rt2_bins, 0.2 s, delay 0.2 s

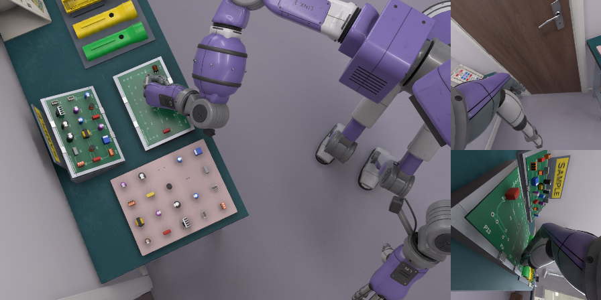R 341 -622 814, -58 -55 -60, 66 -75 4, 0, tips 15 42 125, 17 53 126, 6 43 71, -10 41 63. L 502 20 1020, 0 0 -100, -100 0 0, 96, tips 15 12 123, 21 -106 124, 4 -106 125, -13 -107 122. Base. Camera 638 -261 2048, -18 -9 -98, -53 85 2

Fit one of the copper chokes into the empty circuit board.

0 128 128 135 133 121 130 238 127 117 129 126 139 129 129 128 130 128 128 129 128 128 128 128 128 128 0 128 128 128 128 128 128 128 128 128 128 128 128 128 128 128
